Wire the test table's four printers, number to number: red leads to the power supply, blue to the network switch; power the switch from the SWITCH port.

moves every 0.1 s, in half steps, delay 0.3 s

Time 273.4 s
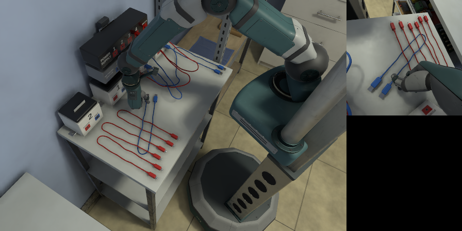C555 R480698405506580560492560421000t552553614i520544619m505540564e536575391

Rt503501498
Rt503500498
Rt502500499
hold
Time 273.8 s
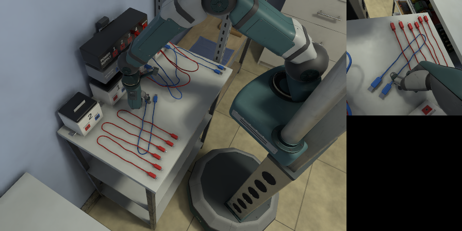C555 R480698405506580560492560421000t556553612i520545619m505540564e536575391

hold
R503504510
R504510522
R505520534
R504526539501498502500
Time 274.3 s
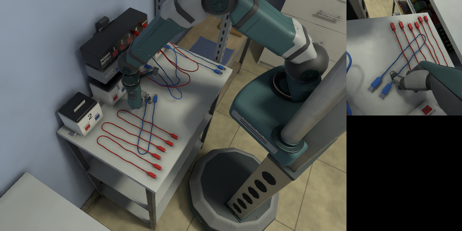C555 R480698406506580560492560421000t559554610i520545619m505540564e536575391

R502528530
R502524516
R501518504
R500510500t499501500
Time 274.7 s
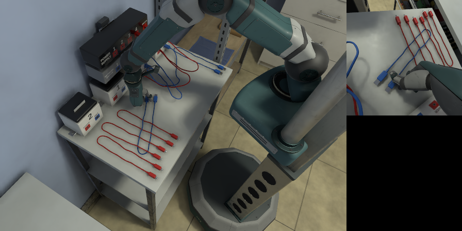C555 R481703412505580560492560421000t559554610i520545619m505540564e535577395

hold
hold
hold
Rt483507501
